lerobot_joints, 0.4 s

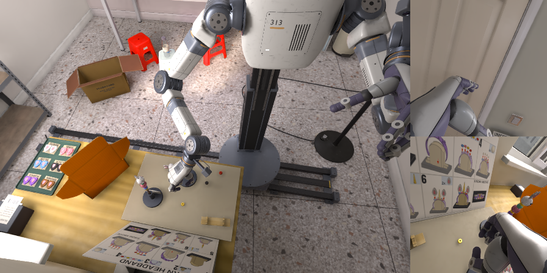R joints 8 40 -28 103 2 -82 93, 499 -355 125, 11 8 -99, 53 -85 -1, 11, tips 18 28 106, 17 65 108, 6 44 74, -10 40 66, -21 39 59. L joints 59 16 -22 122 30 -89 84, 571 42 678, 42 -78 -46, -91 -34 -25, 96, tips 15 12 123, 21 -106 124, 4 -106 125, -13 -107 122, -28 -104 102. Torso joints 897. Base. Camera 833 -199 1032, -54 -8 -84, -7 100 -5
{"right_j1.pos": 8.0, "right_j2.pos": 40.0, "right_j3.pos": -28.2, "right_j4.pos": 102.5, "right_j5.pos": 2.2, "right_j6.pos": -82.0, "right_j7.pos": 93.2, "right_grip.pos": 12, "right_thumb_x.pos": 18.0, "right_thumb_y.pos": 28.4, "right_thumb_z.pos": 106.0, "right_index_x.pos": 17.4, "right_index_y.pos": 65.3, "right_index_z.pos": 108.1, "right_middle_x.pos": 5.8, "right_middle_y.pos": 43.6, "right_middle_z.pos": 73.9, "right_ring_x.pos": -9.9, "right_ring_y.pos": 40.0, "right_ring_z.pos": 65.7, "right_little_x.pos": -21.5, "right_little_y.pos": 39.0, "right_little_z.pos": 59.4, "left_j1.pos": 59.5, "left_j2.pos": 15.8, "left_j3.pos": -22.2, "left_j4.pos": 121.8, "left_j5.pos": 29.7, "left_j6.pos": -88.6, "left_j7.pos": 83.9, "left_grip.pos": 100, "left_thumb_x.pos": 15.0, "left_thumb_y.pos": 12.0, "left_thumb_z.pos": 123.1, "left_index_x.pos": 21.1, "left_index_y.pos": -105.7, "left_index_z.pos": 124.2, "left_middle_x.pos": 4.0, "left_middle_y.pos": -106.2, "left_middle_z.pos": 125.3, "left_ring_x.pos": -12.6, "left_ring_y.pos": -106.9, "left_ring_z.pos": 121.5, "left_little_x.pos": -28.2, "left_little_y.pos": -104.4, "left_little_z.pos": 102.2, "t1.pos": 896.5, "forward.pos": 0.0, "left.pos": 0.0, "turn_left.pos": 0.0}

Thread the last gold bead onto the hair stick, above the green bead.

{"right_j1.pos": 9.4, "right_j2.pos": 29.4, "right_j3.pos": -26.7, "right_j4.pos": 87.6, "right_j5.pos": -9.2, "right_j6.pos": -76.3, "right_j7.pos": 108.2, "right_grip.pos": 12, "right_thumb_x.pos": 17.9, "right_thumb_y.pos": 28.7, "right_thumb_z.pos": 105.5, "right_index_x.pos": 17.2, "right_index_y.pos": 64.9, "right_index_z.pos": 108.0, "right_middle_x.pos": 5.7, "right_middle_y.pos": 43.7, "right_middle_z.pos": 74.1, "right_ring_x.pos": -10.0, "right_ring_y.pos": 39.8, "right_ring_z.pos": 65.8, "right_little_x.pos": -21.3, "right_little_y.pos": 38.8, "right_little_z.pos": 59.6, "left_j1.pos": 59.4, "left_j2.pos": 15.8, "left_j3.pos": -22.2, "left_j4.pos": 121.9, "left_j5.pos": 29.7, "left_j6.pos": -88.5, "left_j7.pos": 83.9, "left_grip.pos": 100, "left_thumb_x.pos": 15.0, "left_thumb_y.pos": 12.0, "left_thumb_z.pos": 123.1, "left_index_x.pos": 21.1, "left_index_y.pos": -105.6, "left_index_z.pos": 124.2, "left_middle_x.pos": 4.0, "left_middle_y.pos": -106.2, "left_middle_z.pos": 125.3, "left_ring_x.pos": -12.6, "left_ring_y.pos": -106.9, "left_ring_z.pos": 121.5, "left_little_x.pos": -28.2, "left_little_y.pos": -104.4, "left_little_z.pos": 102.2, "t1.pos": 896.6, "forward.pos": 0.0, "left.pos": -0.1, "turn_left.pos": 0.0}
